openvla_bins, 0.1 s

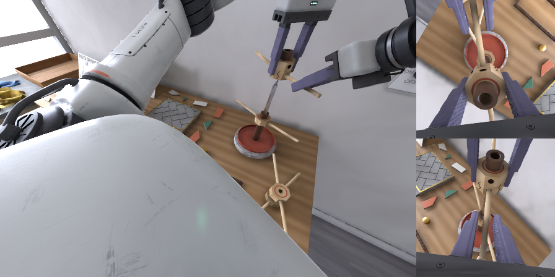R 256 -144 390, -19 -4 98, 96 -20 17, 26. L 230 -220 450, 0 66 75, -96 20 -17, 57. Base. Head 53 49. Camera 557, 0 -66 -75

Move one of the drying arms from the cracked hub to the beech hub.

128 128 128 128 128 128 0 128 128 128 128 128 128 94 128 128 128 128 128
